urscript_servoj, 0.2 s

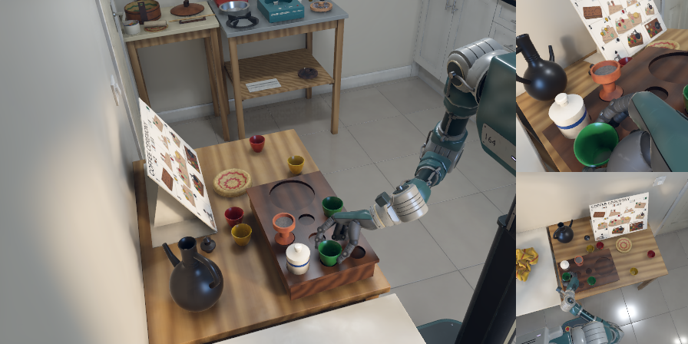R joints -11 18 -36 124 -41 -72 123, 439 -79 964, 67 35 -66, 46 -89 -1, 47, tips 15 13 124, 24 76 125, 7 75 125, -10 43 56, -22 41 51. Torso joints 848. Base. Camera 775 615 1836, -19 -76 -63, -96 28 -6
servoj([-0.2003, 0.3220, -0.6203, 2.1662, -0.7188, -1.2571, 2.1428])
rq_move(131)
set_thumb([0.015, 0.013, 0.124])
set_index([0.024, 0.076, 0.125])
set_middle([0.007, 0.075, 0.125])
set_ring([-0.010, 0.043, 0.056])
set_little([-0.022, 0.041, 0.051])
set_torso([0.848])
set_base([0.000, 0.000, 0.0000])

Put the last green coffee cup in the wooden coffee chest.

servoj([-0.1980, 0.3277, -0.6238, 2.1597, -0.7183, -1.2546, 2.1521])
rq_move(170)
set_thumb([0.016, 0.026, 0.123])
set_index([0.024, 0.070, 0.124])
set_middle([0.007, 0.070, 0.124])
set_little([-0.021, 0.041, 0.051])
